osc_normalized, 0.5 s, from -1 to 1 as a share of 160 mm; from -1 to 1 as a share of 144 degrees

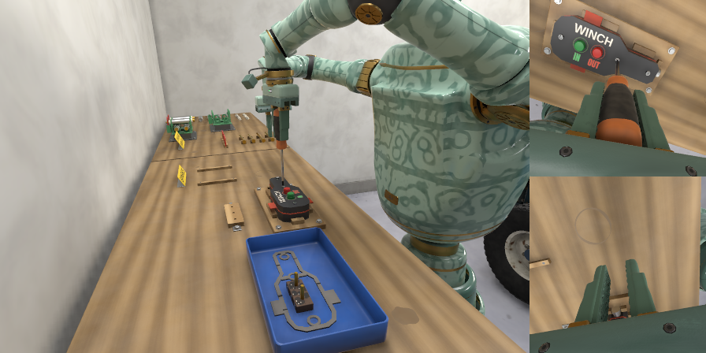R 395 -318 148, -1 0 -100, -100 -1 1, 18. L 435 -72 200, 0 1 -100, 18 -98 -1, 29. Base. Camera 619 662 375, -17 -92 -35, -98 20 -5

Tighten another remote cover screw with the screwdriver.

[0.000, 0.000, 0.000, 0.000, 0.000, 0.000, 0.67, 0.004, -0.001, -0.029, 0.000, 0.000, 0.000, 1.00, 0.000, 0.000, 0.000]
